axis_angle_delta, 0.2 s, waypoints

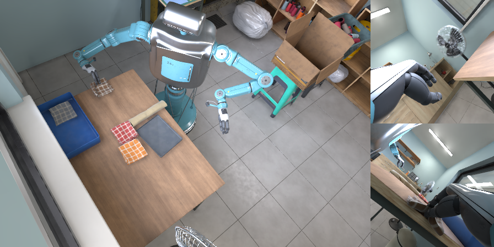R 263 -500 21, 49 56 -67, 44 50 74, 0, tips 16 40 126, 23 52 126, 3 49 126. L 426 379 114, 59 26 -77, -70 -31 -64, 28, tips 15 -25 125, 21 -68 125, 4 -68 125. Base. Camera 1244 135 1505, -50 0 -87, -23 97 13

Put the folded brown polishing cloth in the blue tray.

right position: 0.3 0.3 1.7; rotation: -0.50 0.64 -0.58 0.9; thumb: 0.1 2.9 -1.2; index: -0.4 -1.9 -0.8; middle: 0.2 -0.9 -0.5
left gripper: 2.8; thumb: 0.0 0.1 0.0; index: 0.0 0.0 0.0; middle: 0.0 0.0 0.0
base: 0.0 0.0 0.0
